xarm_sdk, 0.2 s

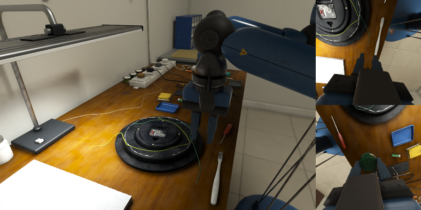R 439 -140 150, 0 1 -100, 99 -16 0, 48. L 382 212 151, 0 0 -100, -100 2 0, 26. Camera 319 601 428, 37 -81 -46, -91 -41 -2
right.set_servo_cartesian([439.5, -140.0, 150.1, 180.0, -0.3, 80.8])
right.set_gripper_position(438)
left.set_servo_cartesian([381.8, 211.9, 150.9, 179.9, -0.1, -91.0])
left.set_gripper_position(235)

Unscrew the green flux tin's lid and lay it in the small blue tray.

right.set_servo_cartesian([439.6, -140.0, 125.5, 179.9, -0.3, 80.8])
right.set_gripper_position(348)
left.set_servo_cartesian([382.3, 212.1, 126.0, 179.9, -0.1, -91.0])
